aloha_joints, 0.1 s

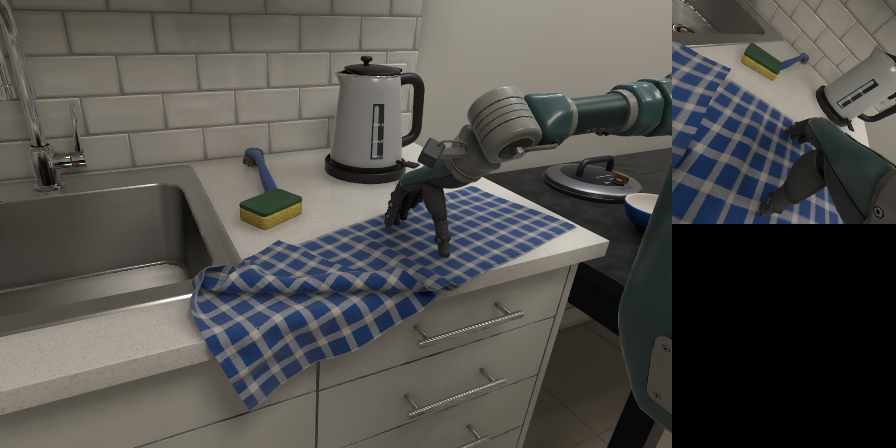R joints 87 38 -94 121 -132 77 -101, 501 -13 22, 1 1 -100, 98 18 1, 96, tips 15 -12 123, 21 106 124, 4 107 126, -12 107 122, -28 105 102. Torso joints 663. Camera -32 380 354, 81 -39 -44, -41 -91 3
[1.521, 0.668, -1.637, 2.119, -2.303, 1.342, -1.766, 1.00, 0.015, -0.012, 0.123, 0.021, 0.106, 0.124, 0.004, 0.107, 0.126, -0.012, 0.107, 0.122, -0.028, 0.105, 0.102, 0.663]

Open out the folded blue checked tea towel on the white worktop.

[1.509, 0.667, -1.645, 2.116, -2.319, 1.335, -1.761, 1.00, 0.015, -0.012, 0.123, 0.021, 0.106, 0.125, 0.004, 0.107, 0.126, -0.012, 0.107, 0.122, -0.028, 0.104, 0.103, 0.663]
